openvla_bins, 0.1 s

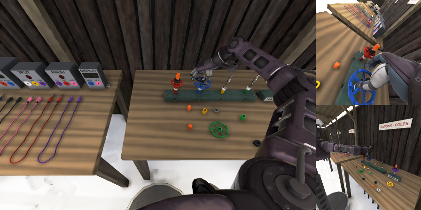R 206 -120 629, 1 61 79, -97 -19 16, 41, tips 14 12 105, 20 65 105, 5 65 105, -8 34 55, -18 33 49. Base. Camera 558, 0 -62 -79

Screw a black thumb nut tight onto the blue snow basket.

134 124 131 128 128 128 54 128 131 127 128 126 128 128 126 128 128 128 128 128 128 128 128 128 128
